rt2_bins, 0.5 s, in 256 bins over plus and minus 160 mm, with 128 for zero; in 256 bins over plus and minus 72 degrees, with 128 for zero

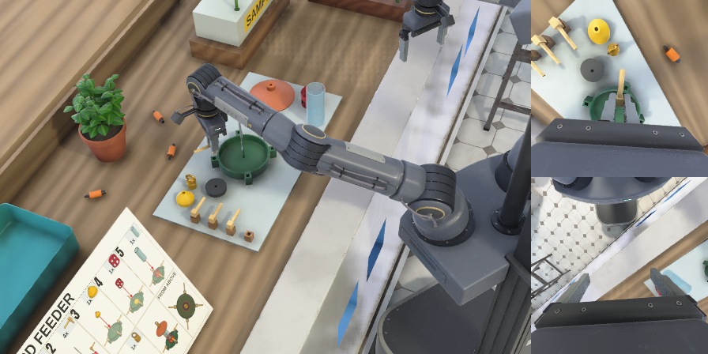R 377 7 1268, 0 0 -100, 0 100 0, 110. L 520 571 1102, 0 3 -100, 100 -6 0, 13. Base. Camera -742 1033 2536, 58 -28 -77, -50 -87 -6

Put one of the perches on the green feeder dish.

0 128 128 128 128 128 128 0 141 126 107 128 128 103 236 128 128 128
